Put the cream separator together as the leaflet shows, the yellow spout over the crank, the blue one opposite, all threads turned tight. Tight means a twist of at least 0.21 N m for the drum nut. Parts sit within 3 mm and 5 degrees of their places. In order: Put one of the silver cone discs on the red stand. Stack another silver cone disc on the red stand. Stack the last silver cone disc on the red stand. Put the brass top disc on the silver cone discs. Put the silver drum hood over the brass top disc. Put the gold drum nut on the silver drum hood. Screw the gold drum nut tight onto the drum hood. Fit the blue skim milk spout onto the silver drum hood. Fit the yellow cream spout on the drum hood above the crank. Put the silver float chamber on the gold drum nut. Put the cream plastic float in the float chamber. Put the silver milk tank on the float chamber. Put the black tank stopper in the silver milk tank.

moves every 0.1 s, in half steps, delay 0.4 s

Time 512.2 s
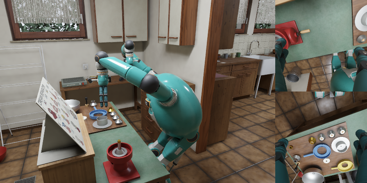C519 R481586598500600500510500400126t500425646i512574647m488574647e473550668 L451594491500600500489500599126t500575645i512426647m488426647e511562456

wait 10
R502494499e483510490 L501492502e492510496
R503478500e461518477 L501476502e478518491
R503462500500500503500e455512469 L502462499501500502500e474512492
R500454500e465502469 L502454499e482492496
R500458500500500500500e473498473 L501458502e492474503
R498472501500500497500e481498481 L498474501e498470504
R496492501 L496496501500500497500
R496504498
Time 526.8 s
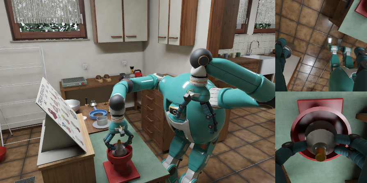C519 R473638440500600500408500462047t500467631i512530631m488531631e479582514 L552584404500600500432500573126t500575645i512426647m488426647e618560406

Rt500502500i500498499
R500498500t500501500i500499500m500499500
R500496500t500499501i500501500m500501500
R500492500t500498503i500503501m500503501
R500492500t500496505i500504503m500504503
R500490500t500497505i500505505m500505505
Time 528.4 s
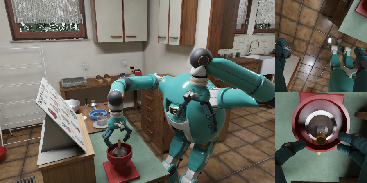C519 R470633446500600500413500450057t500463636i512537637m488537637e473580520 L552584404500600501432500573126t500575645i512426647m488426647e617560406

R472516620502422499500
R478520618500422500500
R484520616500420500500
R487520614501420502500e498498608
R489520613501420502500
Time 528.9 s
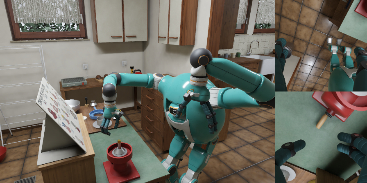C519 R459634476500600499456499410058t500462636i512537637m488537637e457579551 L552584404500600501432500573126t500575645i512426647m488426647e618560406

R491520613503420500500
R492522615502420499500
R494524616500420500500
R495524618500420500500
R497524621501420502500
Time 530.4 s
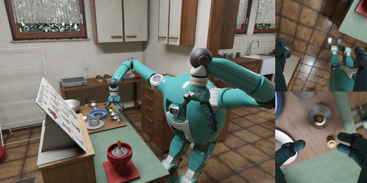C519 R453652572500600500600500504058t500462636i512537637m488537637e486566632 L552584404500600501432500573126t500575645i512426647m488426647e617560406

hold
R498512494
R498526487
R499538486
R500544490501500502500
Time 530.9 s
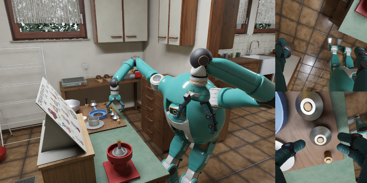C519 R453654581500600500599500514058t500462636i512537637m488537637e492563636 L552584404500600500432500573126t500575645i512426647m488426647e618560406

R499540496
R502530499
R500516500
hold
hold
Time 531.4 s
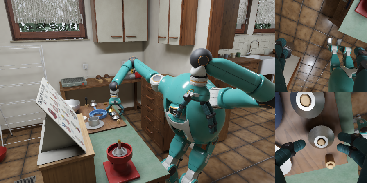C519 R452661579500600500599500514058t500462636i512537637m488537637e487566633 L552584404500600500432500573126t500575645i512426647m488426647e617560406

hold
R502500499t500506494i500492493m500491493
R502502499t500512493i500488493m500488493
Ri500489494m500489494
R500504500t500503500i500501500m500503501
Rt500498503i500501501m500501501
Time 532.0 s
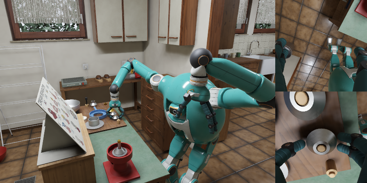C519 R452665579500600500599500514058t500462636i512537637m488537637e485567632 L552584404500600500432500573126t500575645i512426647m488426647e617560406

Rt500499503
Rt500500501i500499498m500498498
Rt500502499
Rm500498498
Rt500503497i500498499m500497499
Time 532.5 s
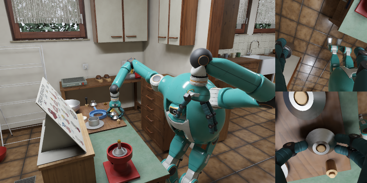C519 R452665579499600500599501514047t500467633i512531632m488531633e485567632 L552584404500600500432500573126t500575645i512426647m488426647e617560406

Rt500504497i500497499
R500500500
R500496500t500503498
R500492500
R499488498
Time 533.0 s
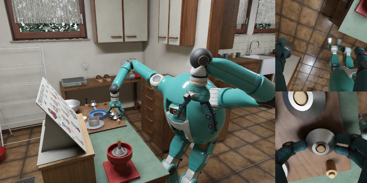C519 R452666579499600500599501514047t500467632i512531631m488531631e485567632 L552584404500600500432500573126t500575645i512426647m488426647e617560406

R499478498
R500466497499500498500
R504456482499498498500
R506448458
R512448429502496499500
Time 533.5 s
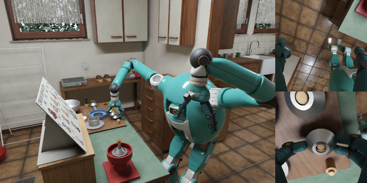C519 R452664579500600500599500514047t500467631i512531631m488531631e486567632 L552584404500600500432500573126t500575645i512426647m488426647e617560406

R516448404502496499500
R517450388500494500500
R518452380500494500500
R519454377500494500500e420534412
R520454376499494498500e427526400
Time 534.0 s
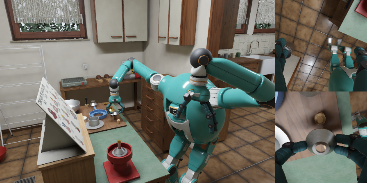C519 R454651567500600500599500516047t500467631i512531631m488531631e485567631 L552584404500600500432500573126t500575645i512426647m488426647e617560406

R522454377499492498500e435522389
R522454377500492500500e446516379
R519456377500492500500e458508375
R519456377500492500500e470500375
R520458376500492500500
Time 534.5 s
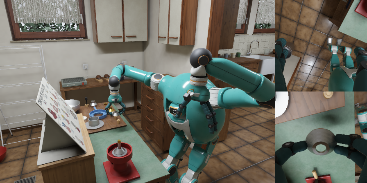C519 R459638534501600500598499521047t500467631i512531631m488531631e465576611 L552584404500600500432500573126t500575645i512426647m488426647e618559406

R522462375500494500500
R521466373498494501500
R521474373498492501500
R521482370498492501500e532490375
R521488370498494501500e545486375
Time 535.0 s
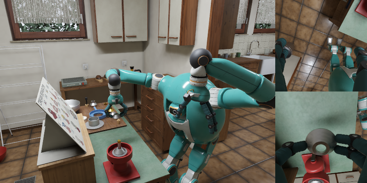C519 R464626500501600501596499529047t500467631i512531631m488531631e454577577 L552584404500600500432500573126t500575645i512426647m488426647e617560406

R521498370498494501500
R519508377
R516514394498496501500
R512518415
R508518437497498502500
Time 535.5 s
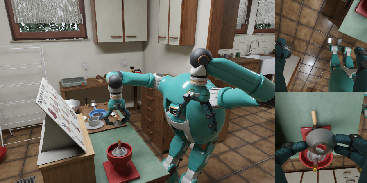C519 R470621465501600501594499534047t500467631i512531631m488531631e461575541 L552584404500600500432500573126t500575645i512426647m488426647e618559406

R505514459
R501508482
R499502496
hold
hold
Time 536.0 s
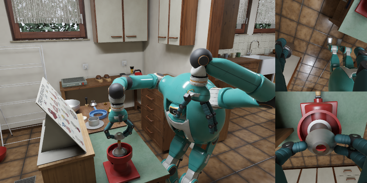C519 R473624442500600501593499537047t500467631i512531631m488531631e478577516 L552584404500600500432500573126t500575645i512426647m488426647e618559406

R497512500
R496526501
R498540501
R498546501
R500550500e492520503
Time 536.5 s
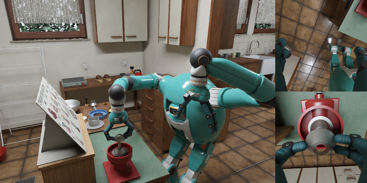C519 R473625440500600500593500537047t500467631i512531631m488531631e480578514 L552584404500600500432500573126t500575645i512426647m488426647e618559406

R500548500
R500538500
R500526500
R500516500
hold
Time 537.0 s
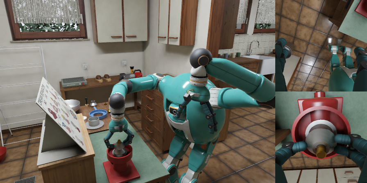C519 R473637441500600500593500537047t500467631i512531631m488531631e478583514 L552584404500600501432500573126t500575645i512426647m488426647e618560406

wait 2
R500498500t500502500i500499500m500499500
R500496500t500501500i500499500m500499500
R500494500t500499501i500502500m500502500
R500494500t500497504i500503502m500503502
R500492500t500496505i500505504m500505504
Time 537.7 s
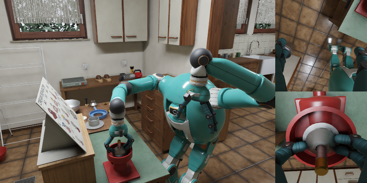C519 R473642441500600500593500537047t500467631i512531631m488531631e478586515 L552584404500600500432500573126t500575645i512426647m488426647e617560406

R500490500i500504505m500504505
R500484500t500499501i500503505m500504505
R500476503m500502503
R499470516500506500500
R495470534500514500500
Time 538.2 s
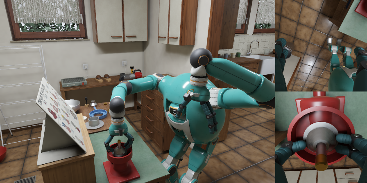C519 R473640441500600500593500537054t500463635i512535634m488535634e478585515 L552584404500600500432500573126t500575645i512426647m488426647e617560406

R488480561500522500500t500499500m500499500
R484494586500530497500t500499501e437492583
R481508609500540497500t500499501
R478514623502548499500
R479520630502556499500
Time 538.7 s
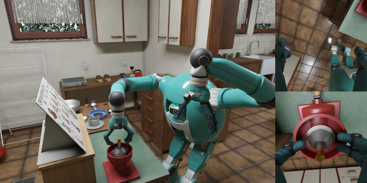C519 R472633446500600500595501530057t500463635i512537638m488538638e475582518 L552584404500600501432500573126t500575645i512426647m488426647e617560406

R479520630502560499500e459498627
R477520631500562497500
R477520631500564497500
R479520630503566498500
R479518630503568498500
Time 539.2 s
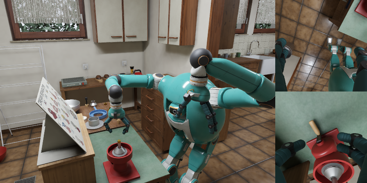C519 R467636477499600499599501487058t500462636i512537638m488537638e458582547 L552584404500600501432500573126t500575645i512426647m488426647e618559406

R478518628502568499500
R478520628502568499500
R477520631500568497500
R477518631500568497500
R478518628502564499500
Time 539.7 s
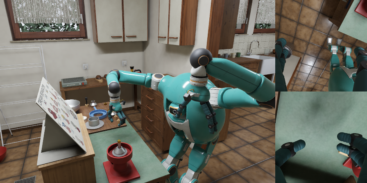C519 R461641512500600500574500432058t500462636i512537638m488537638e454581583 L552584404500600501432500573126t500575645i512426647m488426647e618559406

R478520628502562499500
R476520629500560500500
R476520629500558500500
R476518627502552499500e580468558
R478518623503546500500
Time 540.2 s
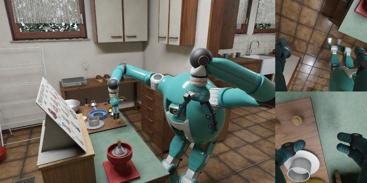C519 R456646548501600500520500402058t500462636i512537638m488537638e468575617 L552584404500600501432500573126t500575645i512426647m488426647e618559406

R481516606501536502500
R484512589500526500500
R487508564500514500500
R492506540
R497504520
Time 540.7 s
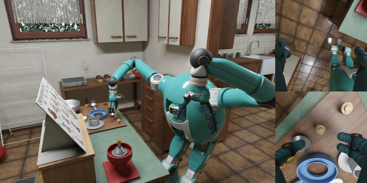C519 R450652582500600500471500404058t500462636i512537638m488537638e490565635 L552584404500600501432500573126t500575645i512426647m488426647e618560406

hold
hold
hold
R494512502
R488526504
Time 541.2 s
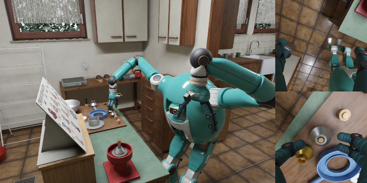C519 R448653595500600500463500407058t500462636i512537638m488537638e498562638 L552584404500600500432500573126t500575645i512426647m488426647e618560406

R488540504502502499500
R491548504
R495544504
R498532501
R500516500
hold
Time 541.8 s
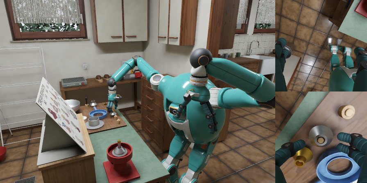C519 R446658595501600500462500407058t500462636i512537638m488537638e495563637 L552584404500600500432500573126t500575645i512426647m488426647e617560406

hold
Rt500502497i500496494m500496494
Rt500512493i500489493m500488493
Ri500489494
Rt500506498i500499500m500499500
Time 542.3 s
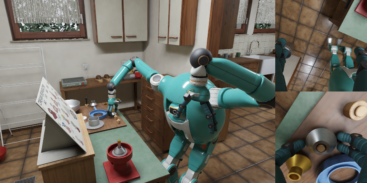C519 R445665596501600501462501407058t500462636i512537638m488537638e491565635 L552584404500600500432500573126t500575645i512426647m488426647e617560406

Rt500498503
Rm500500501
Rt500499501i500499498m500498498
Rt500501499i500498498
R500504500t500502498i500498497
Rt500503498m500498498
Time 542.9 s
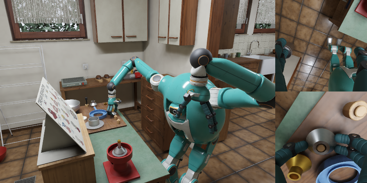C519 R445665596501600501462501407046t500468632i512531633m488531633e491565635 L552584404500600500432500573126t500575645i512426647m488426647e617560406

hold
R500502500t500504497i500497499m500497499
hold
hold
hold
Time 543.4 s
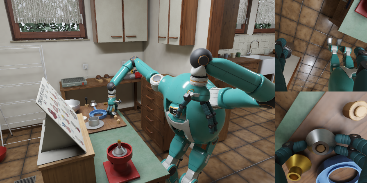C519 R445665596501600501462501407047t500466632i512531631m488531631e491565635 L552584404500600500432500573126t500575645i512426647m488426647e617560406

R500498500
R500496500
R500492500
R500490500
R500480500498500501500
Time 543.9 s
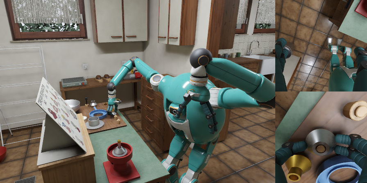C519 R445666596501600501462501407047t500467631i512531631m488531631e491565635 L552584404500600500432500573126t500575645i512426647m488426647e617560406

R500468497
R505458484500502500500e514500509
R508452464500506500500
R511452437500510500500
R516454414500512500500
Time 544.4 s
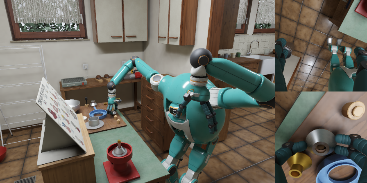C519 R445663596500600500462500407047t500467631i512531631m488531631e492564636 L552584404500600500432500573126t500575645i512426647m488426647e617560406

R520458396500514500500
R521460387500516500500
R524460383500518497500
R522460382500518497500
R522460382499520498500
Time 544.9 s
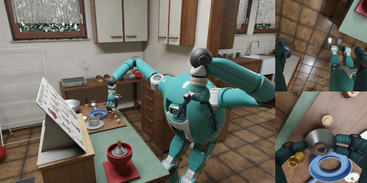C519 R448651583499600500456500410047t500467631i512531631m488531631e492564636 L552584404500600500432500573126t500575645i512426647m488426647e618559406

R522460382500522500500
R524460383500522500500e431520407
R522462385500522500500
R522462385500522500500
R522462382499524498500
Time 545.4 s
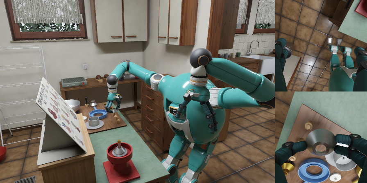C519 R453640551500600500442500419047t500467631i512531631m488531631e473572622 L552584404500600500432500573126t500575645i512426647m488426647e617559406

R522462382497524500500
R522466382498522501500
R523470379500522500500e492490374
R523474379500522500500e505484375
R523478379498520501500
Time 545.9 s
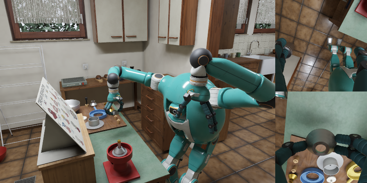C519 R459629519500600501426500433047t500467631i512531631m488531631e457576593 L552584404500600500432500573126t500575645i512426647m488426647e617560406

R523482379498518501500
R524494378500518500500
R523498376498518501500
R521506380498516501500
R521512387498514501500
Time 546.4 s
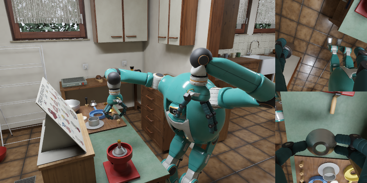C519 R465621486500600500414500449047t500467631i512531631m488531631e456574559 L552583404500600500432500573126t500575645i512426647m488426647e618559406

R519518404498510501500
R513518423498508501500
R507516445
R504512465
R501506482
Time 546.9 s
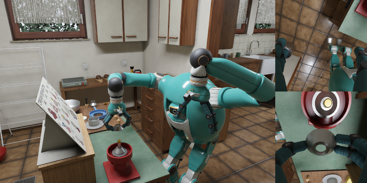C519 R471621454500600501407500464047t500467631i512531631m488531631e470575527 L552584404500600500432500573126t500575645i512426647m488426647e618559406

hold
hold
hold
R499510498
R498524497e497508500
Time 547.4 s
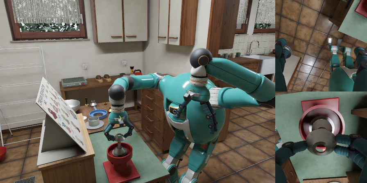C519 R474625440500600501406500467047t500467631i512531631m488531631e481577513 L552584404500600500432500573126t500575645i512426647m488426647e618559406

R496536498e496510501
R497542500
R500544500
R500550500
R499538498
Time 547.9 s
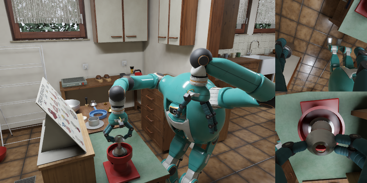C519 R473627440500600500406500467047t500467631i512531631m488531631e481578513 L552584404500600500432500573126t500575645i512426647m488426647e618559406

R500526500
R500512500
hold
hold
Rt500502500
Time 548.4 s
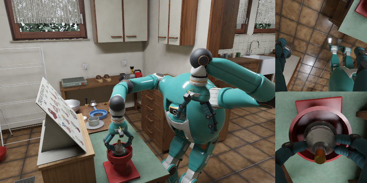C519 R473639440500600500406500467047t500467631i512531631m488531631e479583514 L552584404500600500432500573126t500575645i512426647m488426647e618560406

R500498500t500501500i500499500m500499500
R500496500t500499501i500501500m500501500
R500494500t500498502i500503501m500503501
R500492500t500496505i500504504m500504503
R500488500t500498504i500506506m500506506
R500482500t500498503
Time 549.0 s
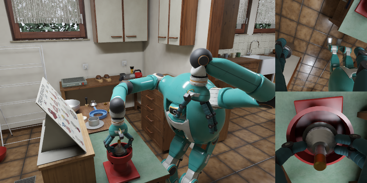C519 R473640440500600500406500467048t500466631i512531631m488531631e479584514 L552584404500600500432500573126t500575645i512426647m488426647e618559406

R500476503i500502503
R496470515m500500501
R494470532499502498500
R487480557499504498500
R482492580500506500500e438490581
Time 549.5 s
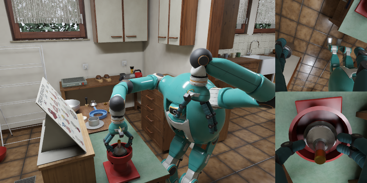C519 R473638440500600500406500467057t500463636i512537636m488537636e479583514 L552584404500600500432500573126t500575645i512426647m488426647e618559406

R477504601500506500500e433492599
R475510615502506499500
R476514622502506499500
R476516622502508499500
R474516621502510499500
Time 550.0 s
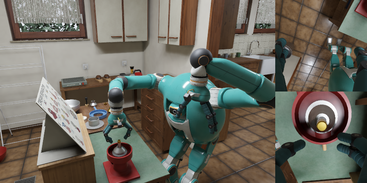C519 R470632452499600499405499469058t500462636i512537637m488537637e469579526 L552584404500600501432500573126t500575645i512426647m488426647e618560406

R473516622502510499500e478498623
R473516622502508499500e490492624
R474518623502508499500
R474516621502510499500
R474516621502510499500
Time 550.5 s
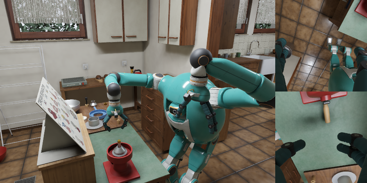C519 R464635484499600499403499476058t500462636i512537637m488537637e455580558 L552584404500600501432500573126t500575645i512426647m488426647e618559406

R473516622500510500500
R473516622500510500500
R473516622502510499500
R473516622502510499500
R473516622500510500500
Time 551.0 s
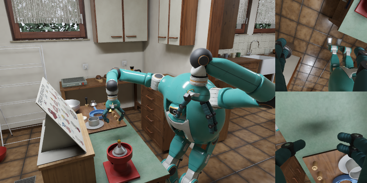C519 R457640517499600500401499485058t500462636i512537637m488537637e456579591 L552584404500600501432500573126t500575645i512426647m488426647e618560406

R473516622500510500500
R473516622500508500500
R473516622500508500500
R473516622500508500500e567476547
R472516620500508500500
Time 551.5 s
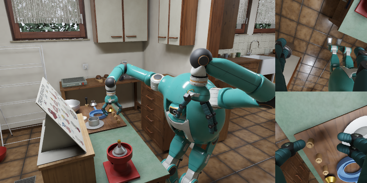C519 R449644554500600500400500495058t500462636i512537637m488537637e476571625 L552584404500600501432500573126t500575645i512426647m488426647e618560406

R472516617500508500500
R475516615503508500500
R479512597
R482510577501502502500
R486508555500502500500
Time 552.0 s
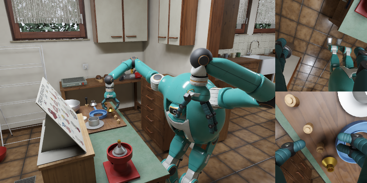C519 R443648584500600499400500502058t500462636i512537637m488537637e491565636 L552584404500600500432500573126t500575645i512426647m488426647e618559406

R490506537
R496504518
R499500506
hold
hold
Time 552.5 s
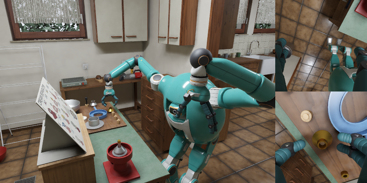C519 R438651608500600499400500506058t500462636i512537637m488537637e498562639 L552584404500600500432500573126t500575645i512426647m488426647e618559406

R501508504501500502500t500502497i500496494m500495494
R503518510t500512493i500488493m500488493e502506503
R504528512i500488495m500488495
R502534509i500490498m500490498
R501530504
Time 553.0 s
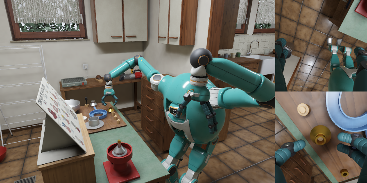C519 R437652610500600500400500506058t500462636i512537637m488537637e499562639 L552584404500600500432500573126t500575645i512426647m488426647e618559406

R498522501t500502500
R500512500t500502500m500499500
Rt500502500
hold
hold
